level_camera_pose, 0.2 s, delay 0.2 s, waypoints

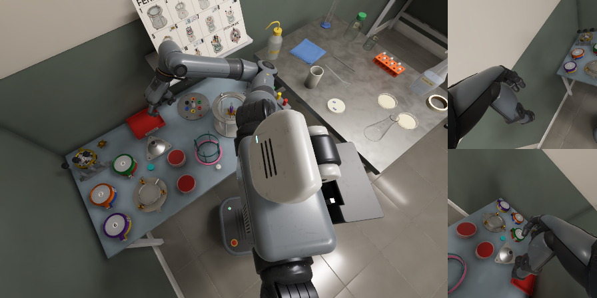R -256 690 478, -1 100 0, -77 -1 -63, 30, tips 17 15 108, 27 78 109, 6 44 75, -13 40 67. L -117 436 -229, 0 100 0, 99 0 13, 59, tips 17 -9 124, 27 -84 125, 6 -85 125, -16 -86 121. Base. Camera 1043, -2 92 40, 100 2 0
R436673369499600500423499437030t500500500i500500500m500500500r500500500 L471609193500600500599500513059t500500500i500500500m500500500r500500500 B500500500

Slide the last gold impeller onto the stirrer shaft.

R436673369498600500423499436030m500500501r500501500 L470609192500600500599500513059t500501500 B553503570
